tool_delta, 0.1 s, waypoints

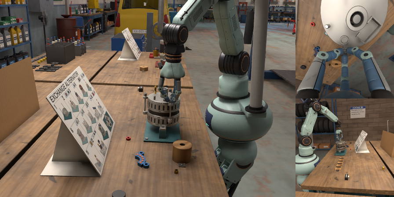R 102 363 1065, 0 100 0, 100 0 -1, 11, tips 0 -12 147, 12 7 148, -12 7 147. Base. Camera 536, 1 32 95, 100 -3 0

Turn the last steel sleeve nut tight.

R500500501500500518489t500499499i500500499m504498500 B500500500
